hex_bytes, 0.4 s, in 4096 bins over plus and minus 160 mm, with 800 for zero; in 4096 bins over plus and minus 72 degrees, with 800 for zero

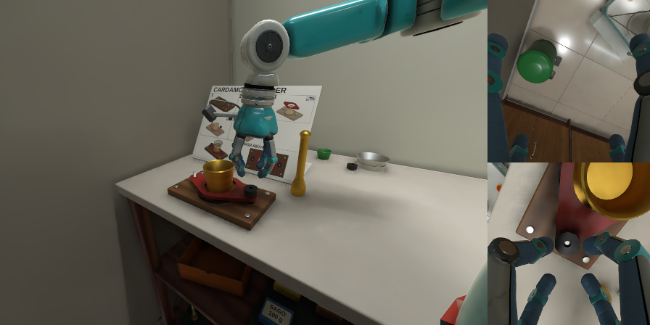R 16 158 351, -7 100 4, 71 2 71, 40, tips 0 -27 123, 26 0 123, 0 27 123, -27 0 123. L -422 -57 -86, 0 100 0, 77 0 64, 126, tips 0 73 123, 73 0 123, 0 -73 123, -73 0 123. Base. Head -40 23. Camera 263, 0 39 92, 100 0 0

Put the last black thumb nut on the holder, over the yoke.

84B7F84D7800800800AA78007F37FF80F8007FF8008107FF7F28007FF800800800800800800000800800800800800800800800800800800800800800800800800
